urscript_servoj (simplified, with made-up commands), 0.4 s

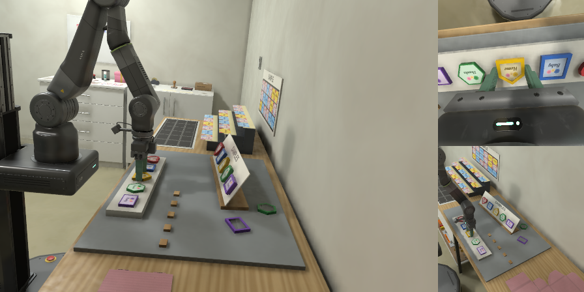R joints 6 33 117 0 30 -5, 384 -100 50, 0 0 -100, 1 100 0, 54. Torso joints 442. Base. Camera 597 -1148 487, 3 96 -29, 99 0 10
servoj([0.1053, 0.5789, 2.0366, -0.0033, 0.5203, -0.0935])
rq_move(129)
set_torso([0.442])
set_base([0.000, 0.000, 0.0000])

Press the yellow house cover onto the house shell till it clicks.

servoj([0.1046, 0.5976, 2.0396, -0.0015, 0.4992, -0.0945])
rq_move(155)
